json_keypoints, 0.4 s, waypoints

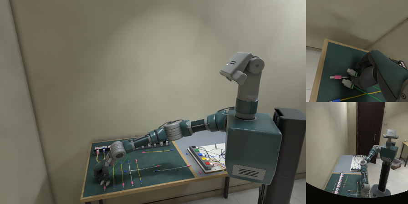R 739 25 17, 0 0 -100, 99 11 0, 13, tips 15 27 124, 15 67 125, 7 43 74, -10 40 66, -22 39 60. Base. Camera 141 761 745, 34 -89 -29, -94 -35 -2
{"arm": {"points": [739.0, 24.6, 136.7, 722.6, 23.3, 16.7, 755.1, 26.9, 16.7], "thumb": [14.7, 27.3, 124.3], "index": [14.8, 66.6, 125.1], "middle": [6.6, 43.3, 73.7], "ring": [-10.2, 40.5, 65.9], "little": [-21.6, 38.9, 59.6]}, "base": [0.0, 0.0, 0.000]}

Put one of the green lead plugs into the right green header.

{"arm": {"points": [738.8, 24.9, 135.0, 723.6, 23.7, 15.0, 753.9, 27.0, 15.0], "thumb": [14.7, 29.3, 124.3], "index": [14.8, 64.6, 125.1], "middle": [6.5, 43.3, 73.8], "ring": [-10.3, 40.6, 65.5], "little": [-20.8, 39.2, 58.9]}}
